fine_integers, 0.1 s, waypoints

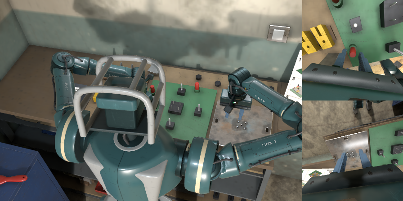R 368 -270 218, 1 0 -100, 0 100 0, 38. L 423 136 83, 1 0 -100, -50 -86 -1, 38. Base. Camera -475 -300 1280, 60 26 -76, 30 -95 -9
36773,-27048,21835,-47,31334,39,3829,42265,13565,8304,-30278,8188,-73,3827,0,0,0

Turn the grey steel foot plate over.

36755,-27057,21772,-53,31250,-29,3829,42243,13533,15171,-30365,8222,-39,3827,-33,-1,0
